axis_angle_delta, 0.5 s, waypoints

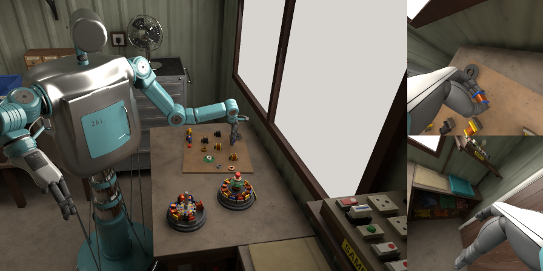R 451 -374 437, 0 0 -100, 100 0 0, 96, tips 15 -12 123, 21 106 124, 4 106 125. L 342 621 74, 11 -23 -97, 39 -88 26, 29, tips 15 -25 124, 24 -69 125, 6 -69 125. Base. Camera 1038 -567 960, -51 67 -54, 79 62 2

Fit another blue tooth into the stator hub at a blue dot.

right position: 0.0 0.0 0.0
left position: 4.9 -14.0 3.7; rotation: 0.00 0.00 -1.00 23.4; gripper: 1.4; thumb: 0.1 -1.4 -0.3; index: -0.1 0.7 -0.2; middle: 0.0 0.7 -0.2
base: 0.0 0.0 0.0
